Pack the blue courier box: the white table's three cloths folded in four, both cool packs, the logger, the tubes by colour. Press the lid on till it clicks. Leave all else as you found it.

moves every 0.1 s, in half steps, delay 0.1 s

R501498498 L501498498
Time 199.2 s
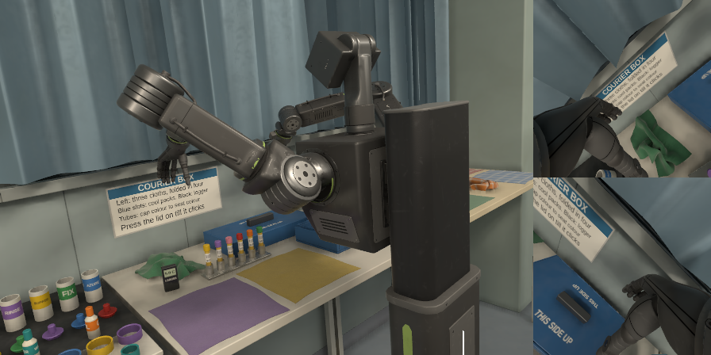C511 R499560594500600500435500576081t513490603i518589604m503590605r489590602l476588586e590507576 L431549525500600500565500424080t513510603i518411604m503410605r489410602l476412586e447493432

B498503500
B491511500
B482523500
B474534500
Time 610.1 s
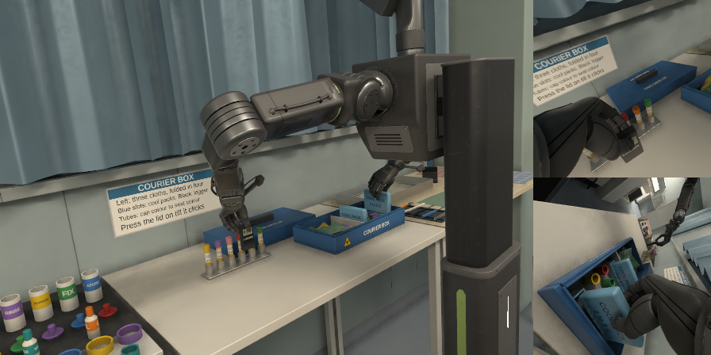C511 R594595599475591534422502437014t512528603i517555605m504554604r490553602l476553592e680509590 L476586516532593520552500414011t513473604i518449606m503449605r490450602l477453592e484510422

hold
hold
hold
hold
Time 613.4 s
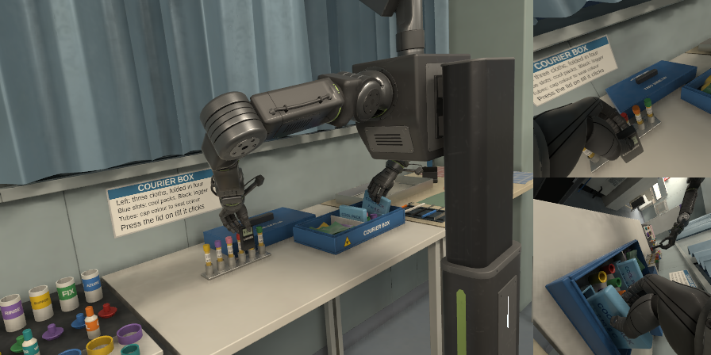C511 R594599600475592530426502432014t513528604i516555605m504554604r490553602l476553592e678513591 L476586516532593520552500414011t513473604i518449606m503449605r490450602l477453592e483510422

hold
hold
R500498500498500499500
R499496498497498497500
R499494498494498495500
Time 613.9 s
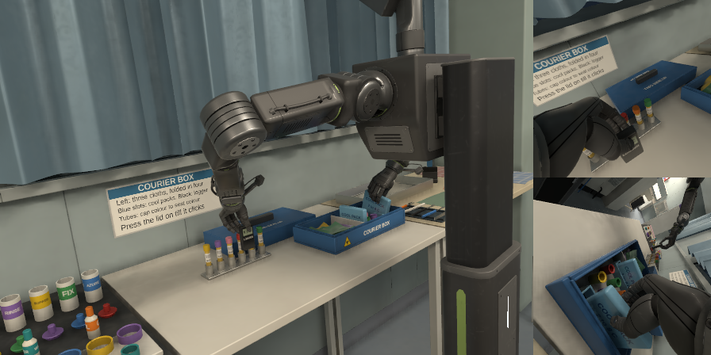C511 R594599600476593529426502432014t513528604i516555605m504554604r490553602l476553592e678513591 L476586516532593520552500414011t513473604i518449606m503449605r490450602l477453592e484510422

R499492496494496494500
R501492496494498494500
R503490495491498492500
R503492495491500492500
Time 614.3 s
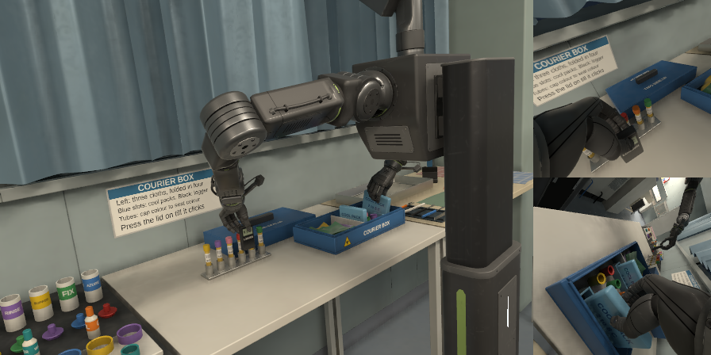C511 R594598600479594526427502431014t513528604i516555605m504554604r490553602l476553592e678513591 L476586516532593520552500414011t513473604i518449606m503449605r490450602l477453592e483510422

R505492494489500493500
R505492494491500492500
R505494494492500494500
R503494495493500496500
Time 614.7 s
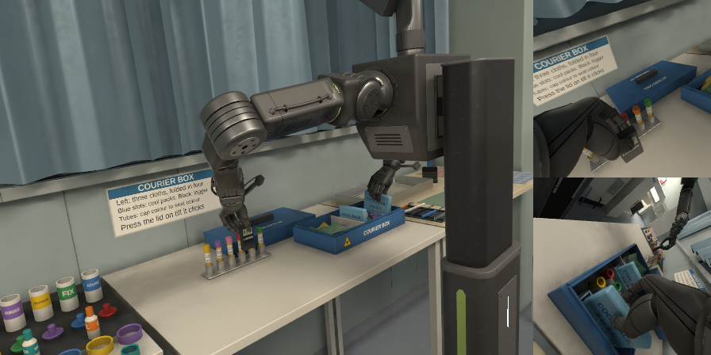C511 R595597599483596521428502431014t513528604i516555605m504554604r490553602l476553592e677514591 L476586516532593520552500414011t513473604i518449606m503449605r490450602l477453592e484510422

hold
hold
Lt500483494i499512495m500504498r500502500
hold
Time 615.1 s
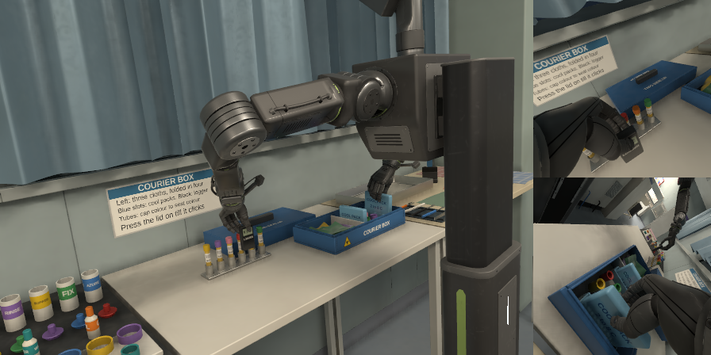C511 R595597598484597519428501431014t513528604i516555605m504554604r490553602l476553592e677514592 L476586516532593520552500414011t513473604i518449605m503449605r490450602l477453592e484510422

hold
hold
Lm501504499r500503499
R501500498t501526488i501483494r500495498
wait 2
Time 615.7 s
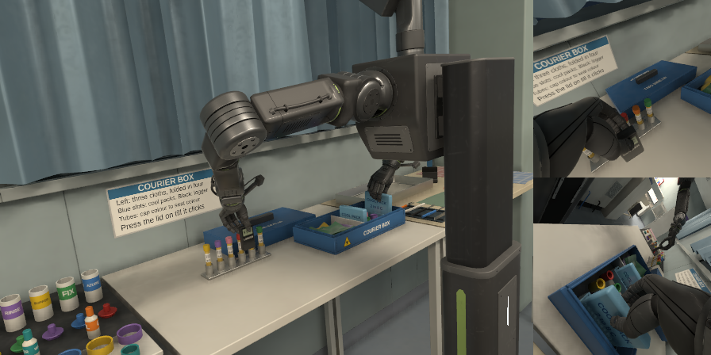C511 R595597598484597519428501431014t513528604i518555605m504554604r489553602l476553592e677514592 L476586516532593520552500414011t513473604i518450605m504449605r489450602l477453592e484510422

hold
hold
R501502498499500498500
R500504500497500497500
